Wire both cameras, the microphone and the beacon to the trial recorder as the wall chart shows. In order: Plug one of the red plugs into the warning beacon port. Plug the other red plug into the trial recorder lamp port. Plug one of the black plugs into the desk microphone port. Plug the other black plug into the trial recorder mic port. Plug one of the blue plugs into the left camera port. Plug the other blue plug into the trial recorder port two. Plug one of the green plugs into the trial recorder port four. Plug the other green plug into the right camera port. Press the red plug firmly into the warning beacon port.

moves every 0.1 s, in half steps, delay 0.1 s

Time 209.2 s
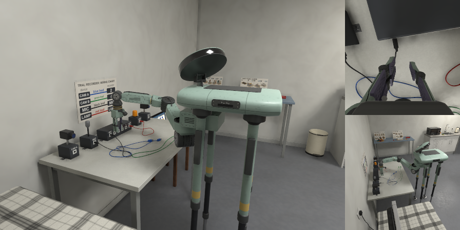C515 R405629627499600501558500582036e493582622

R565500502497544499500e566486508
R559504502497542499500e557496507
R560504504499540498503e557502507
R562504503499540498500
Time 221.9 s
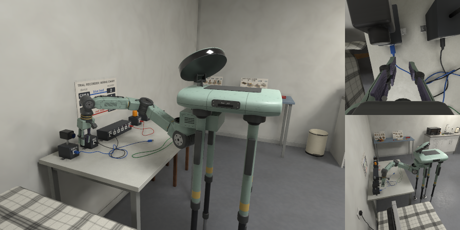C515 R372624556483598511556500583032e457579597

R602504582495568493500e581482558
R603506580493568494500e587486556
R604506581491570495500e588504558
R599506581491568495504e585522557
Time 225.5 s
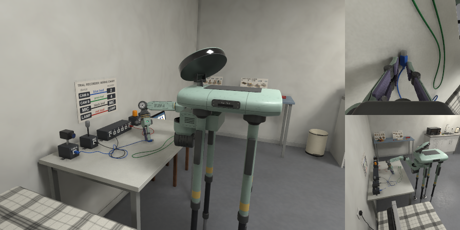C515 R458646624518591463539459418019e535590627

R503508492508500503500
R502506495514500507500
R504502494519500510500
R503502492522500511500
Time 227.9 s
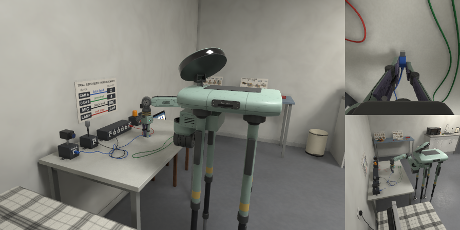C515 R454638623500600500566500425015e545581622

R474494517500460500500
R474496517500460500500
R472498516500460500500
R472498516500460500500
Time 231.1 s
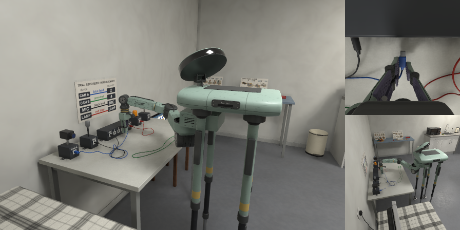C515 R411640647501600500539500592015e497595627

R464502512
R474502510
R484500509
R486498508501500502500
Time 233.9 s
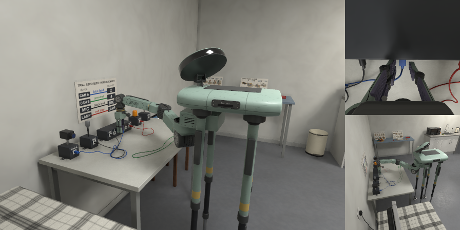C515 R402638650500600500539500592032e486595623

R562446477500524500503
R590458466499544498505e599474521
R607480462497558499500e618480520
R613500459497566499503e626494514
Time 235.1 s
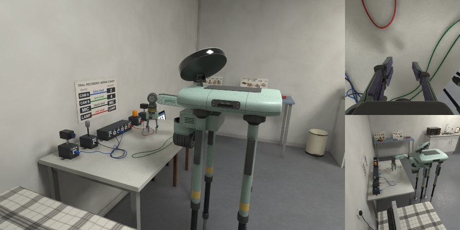C515 R468633626499600501599501486049e554586620

R588508467497554499500
R564506477497540499500
R536504488497524499500
hold
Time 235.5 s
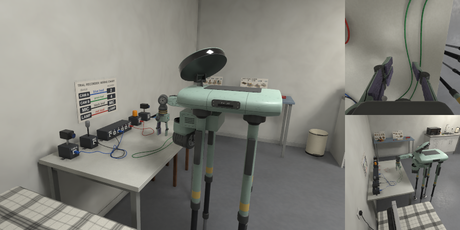C515 R485634620499600501587501452049e573585608

hold
hold
B500499500
B499496500
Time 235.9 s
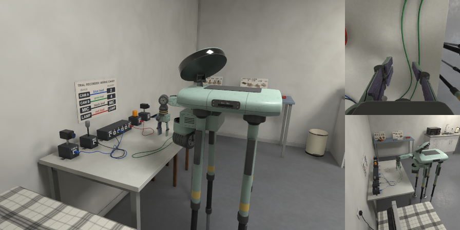C515 R485634620500600500587500450049e574585607

B498491500
R502500499 B496484501
B494477501
B493472501
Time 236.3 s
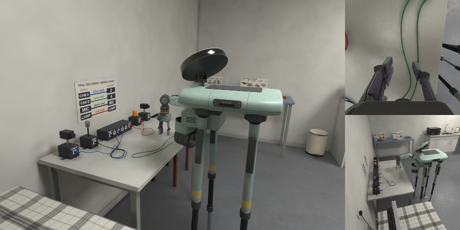C515 R488634624500600500587500451049e576585611

B492467501
B492464501
B491462501
B490459501
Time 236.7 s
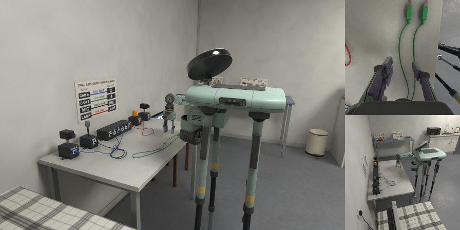C515 R497634636500600500587500451049e585585622

B490460501
B491462501
B491463501
B492466501
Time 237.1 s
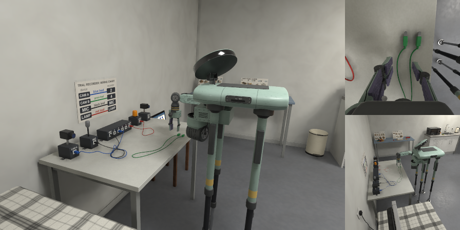C515 R507634650500600500587500451049e595585636

B493471501
B494476501
B496482500
B498489500
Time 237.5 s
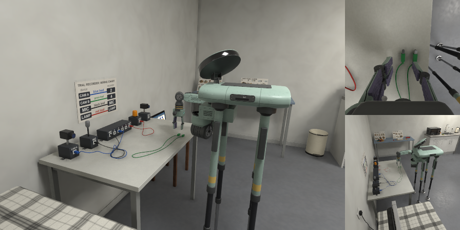C515 R515634660500600500587500451049e603585647

B499495500
hold
hold
hold
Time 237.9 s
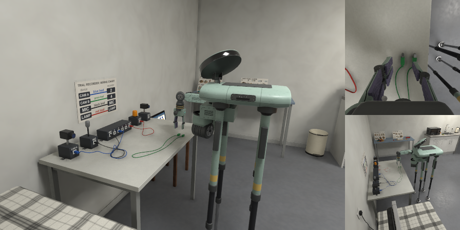C515 R516634661500600500587500451049e605585650

hold
R495508498494500491470
R490516496491502482500
R487522494486502475500
R486522493484502472500
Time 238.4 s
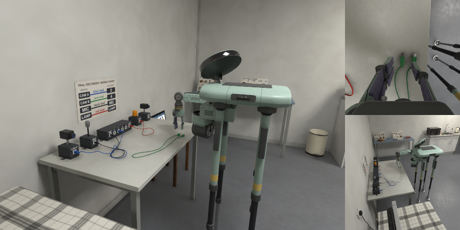C515 R515636661506600496587493451041e600584652

R484524493484502470500
R483526494484502470500
R486526493486502475500
R491524495491500482500
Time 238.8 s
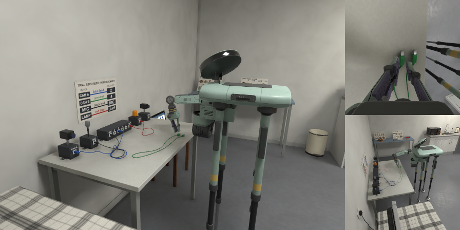C515 R512641659528595484582468452019e584582660

R497522497494500491500
R497522499e493506505
R503514497e504500499
R507504495
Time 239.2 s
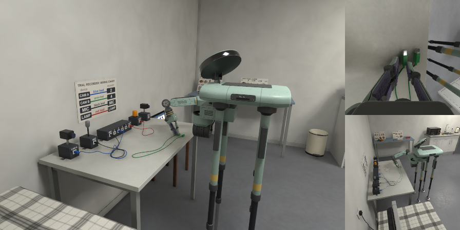C515 R510646659535591479578459454019e578583664

R510506494
R510506494
R509508494
R507508495501500502495
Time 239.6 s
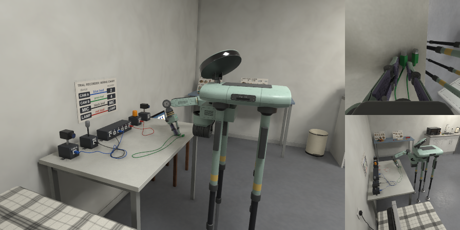C515 R512647658536591479578459454019e580583663

R507506495506500509500
R506506498509500516500
R506506498510500520500
R507506497513500521500
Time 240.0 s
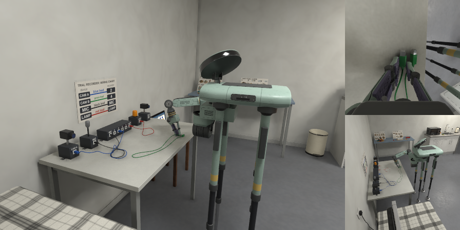C515 R514647656531593482580464453016e585583661

R509504494514500525500
R509504494516500528500
R509504494516500530500
R509504494516500528500e569520457
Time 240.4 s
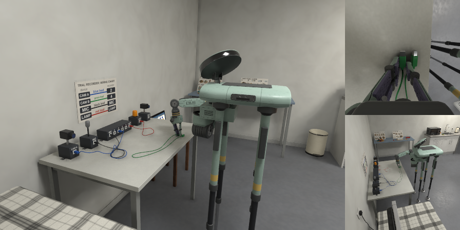C515 R515648656513599492585485450016e597586655

R507504497509500518500
hold
hold
R500502500499500498492
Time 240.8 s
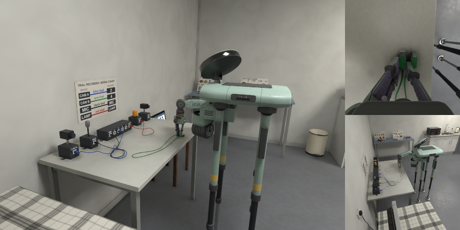C515 R516648655500600500586501449016e607589649

R500502500500500500492
R500502500500500500492
hold
hold
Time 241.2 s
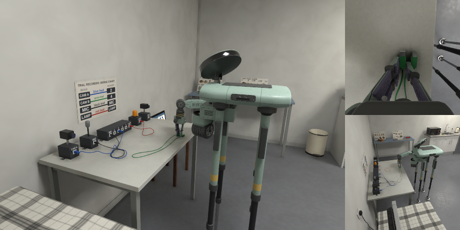C515 R516648655500600500586500449015e607589649

hold
hold
hold
R496474500500498500500
R482448503500490500500
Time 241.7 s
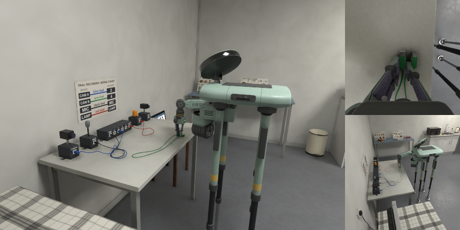C515 R516648655500600500586500449015e607588649

R445446509500470500500
R408466513500452500500
R386482515500440500500e385490563
R382490517500436500500
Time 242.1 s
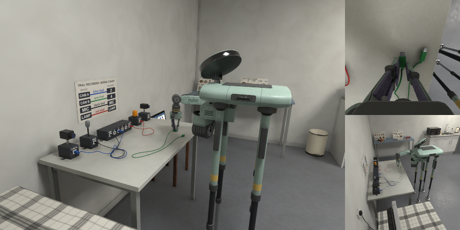C515 R505638657500600500595500468015e595586657

R382494517501436502500
R380496518501436502500
R377496517503436501500e377510527
R382494517503436503500e383504514
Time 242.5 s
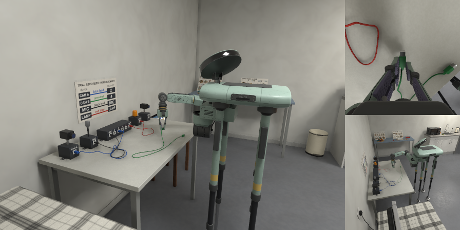C515 R479637660501600499599499516015e568587668

R382494517501436504500e386508507
R382496517501436502500
R378496518501434502500
R380496518501436504500e383512482
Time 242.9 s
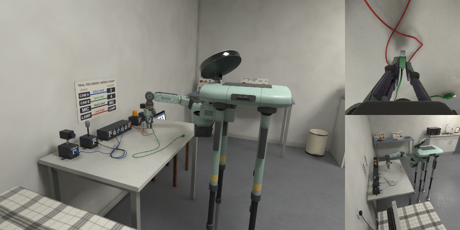C515 R453635664501600499580500560015e542589669

R383502519503440503500e388508472
R390508520503446503500e392510466
R417522518503464501500e424516470
R446530517503484503500e454516482
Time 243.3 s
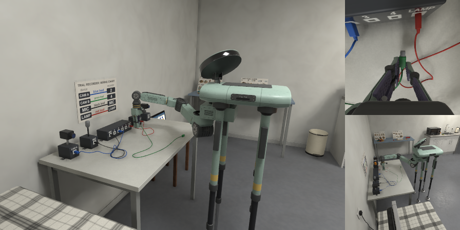C515 R428636667501600499546500589015e516592663

R475520512
hold
R501500502
R501500502500500500500
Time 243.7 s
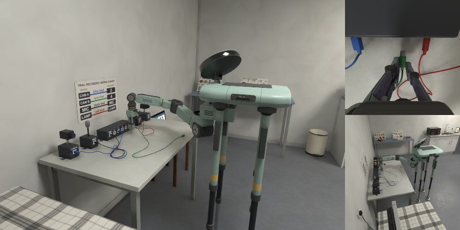C515 R421640670500600500539500592015e510594661

hold
hold
R484500509
R467502515498500501500
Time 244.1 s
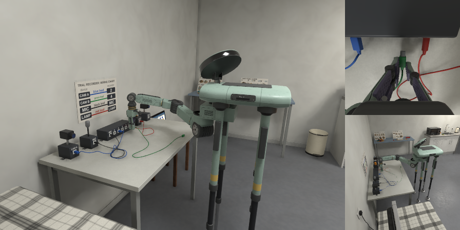C515 R421640670500600500539500592015e510594661

R467502513
R476500510
R484500509
R486500508
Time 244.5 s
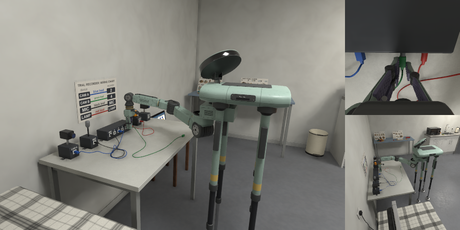C515 R415640672500600499539501592015e502595657

R485500506501500502500
R483502507503500503500
R483502507
R482502509502500506500
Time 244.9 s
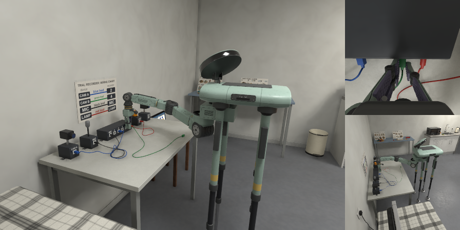C515 R412640674500600500539500592015e499595655

hold
R489500504
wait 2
R493500503501502504500
R496500501501502502500
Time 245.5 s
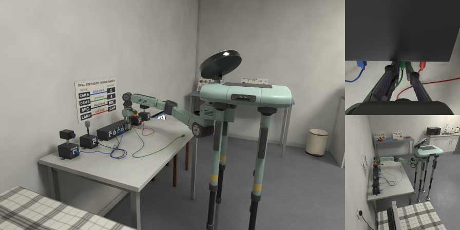C515 R411640674500600500539500592015e498595654

R500500500
R504500499500500500500
hold
R504500499
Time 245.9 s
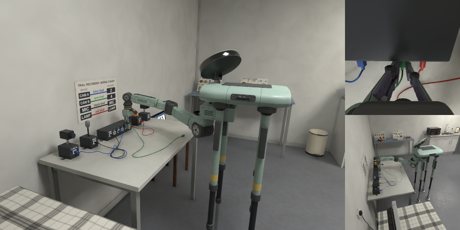C515 R411640674499600500539500592015e499595654

hold
hold
R504500499499500498517
hold
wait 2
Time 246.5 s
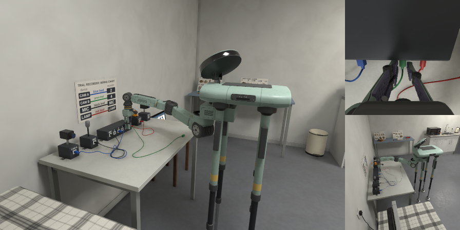C515 R412640674500600500539500592025e499595654

hold
hold
R507486495
R519458488500496500500e520472507
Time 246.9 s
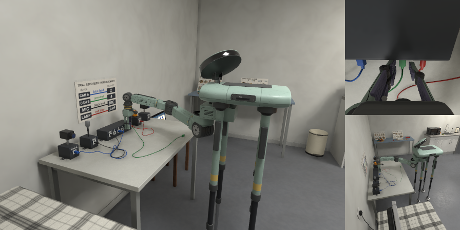C515 R412640674500600500539500592032e499595654

R533442470500476500500
R545446445500448500500
R544466437500440500503
R531486449500448500500e535492516
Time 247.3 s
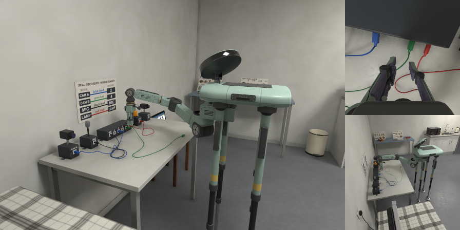C515 R420629665500600500514500599032e506590658

R522500459497456499500e522498511
R519504460497458499500e516504509
R519502460497460499500e514506507
R519502462499460498500e514504507
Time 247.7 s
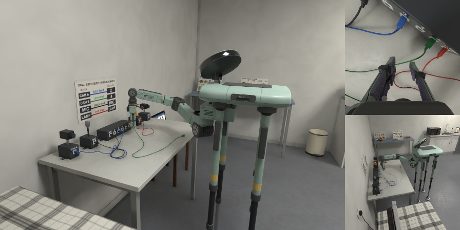C515 R425628656499600500481500598035e512589661

R519502462500460500500
R519502462500460500500
R519502462499460498503
R519502462499460498500e513486501
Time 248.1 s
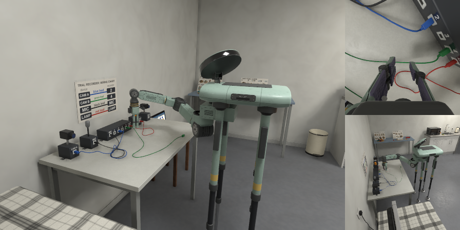C515 R429629647499600500452500588035e515590663

R521502461498460501500e520474501
R521502461498458501500e516486502
R519502462499458498500
R519502462499460498500
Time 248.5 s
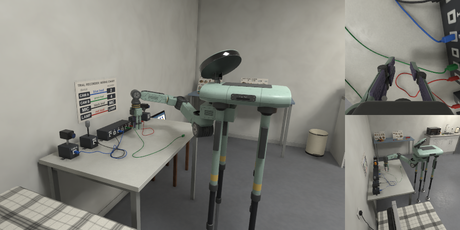C515 R434629639500600500427500569038e519587663

R519502462500462500500
R519502462498460501500
R519502462500460500500e503504503
R519502462500460500500e503502501
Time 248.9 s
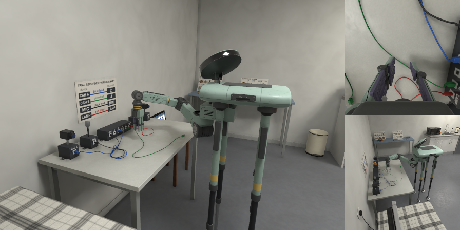C515 R438630631500600500410500544038e519590664

R521502461499460498500e504490499
R519504462499460498500e509476496
R519502462500460500503e507480497
R521502461498460501500
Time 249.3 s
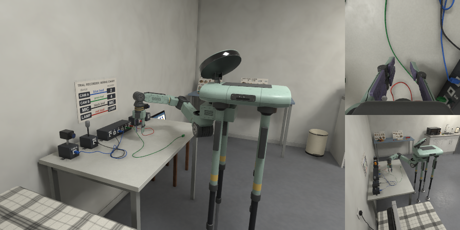C515 R442630622500600500401500515038e520587664

R519502462498460501500
R519502462499460498500
R514502471499468498500
R507500486
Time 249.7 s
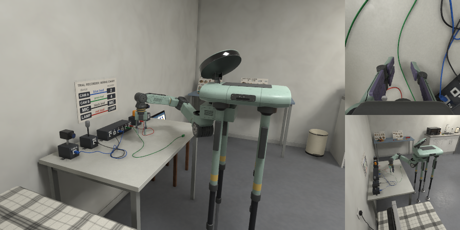C515 R447631614500600500401500485041e520588664

R501500497500496500500
hold
hold
R509500486500484500500e499496498
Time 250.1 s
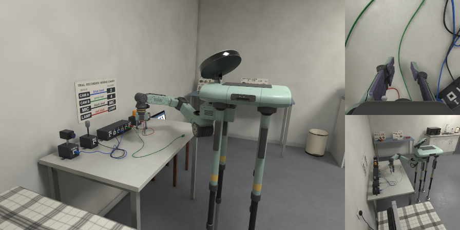C515 R447631613500600500402500481041e519589664

R517502467500466500500e495500498
R520502460500460500500
R521502461500460500503
R519502462500460500500e498482494
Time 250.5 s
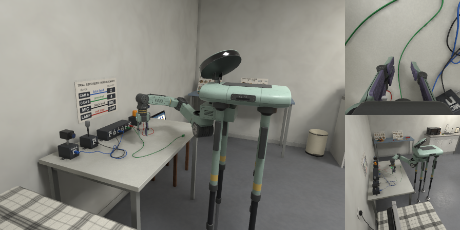C515 R450631607500600500409500458041e518590664

R519502462500460500500e501470491
R520502464500460500500e493490494
R519502462497460499500e486510497
R519502462497460499500e483510496
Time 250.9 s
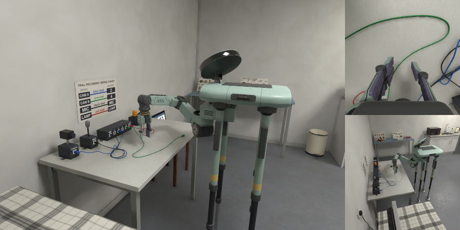C515 R455631598500600500426500432044e517587662

R519502462500460500500
R519502462500460500500
R519502462500460500500
R519504462500460500500
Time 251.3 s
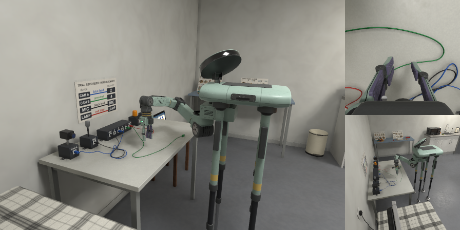C515 R459632590500600500450500413044e513589661

R519504462500460500500e479506491
R519502462500460500500e478502487
R519500462500462500503e482492488
R521502461499460498500e482490488
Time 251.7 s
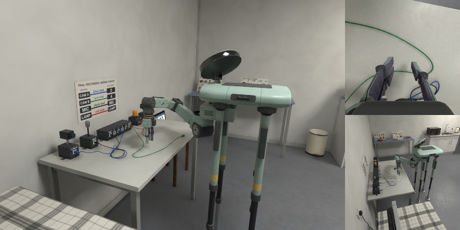C515 R463632582499600500479500402044e508590659

R520502464499460498500e477498485
R519502462500460500500e471510486
R519504460500460500500e470508484
R519504462500460500500
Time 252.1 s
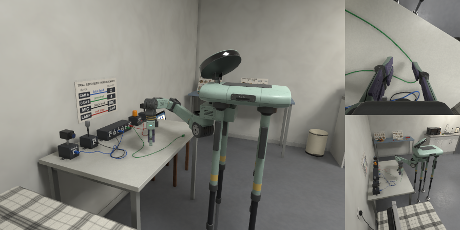C515 R468633573500600500509500400047e502590656

R519502462500460500500
R519502462497460499500e475500480
R520502460499458498503e483474479
R527502448500446500500e472476468
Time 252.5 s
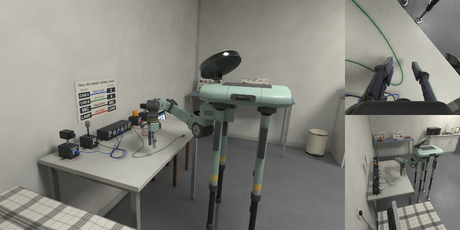C515 R472634565500600500539500408047e496591651

R532502440500436500500e453500458
R529504443498440501500e453510456
R523502456498454501500e463510465
R514500475500472500500e477508479
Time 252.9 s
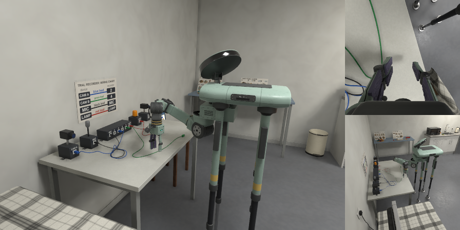C515 R478634553500600500574500433050e488588643

Re493502492
R500502500
hold
R500500500
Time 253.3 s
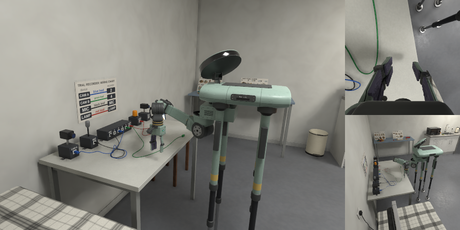C515 R479634551500600500579500439050e485589640

B500498500
B500495500
B500491500
B500487500
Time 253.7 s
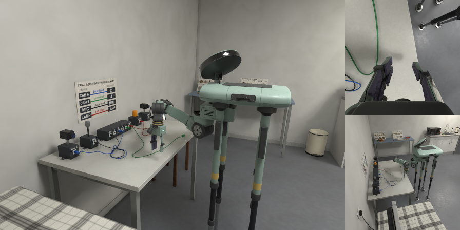C515 R480634552500600500579500439050e485589641

B500483500
B500479500
B500476499
B500473499
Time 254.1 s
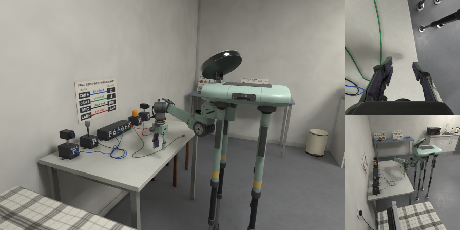C515 R483634560500600500579500439050e488589647

B499470500
B499467500
B500465500
B500464500
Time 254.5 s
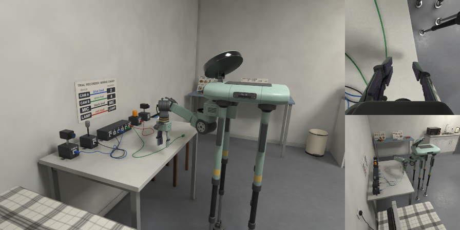C515 R489634572500600500579500439050e493589659

B500461500
B500459499
B499457499
B499456499
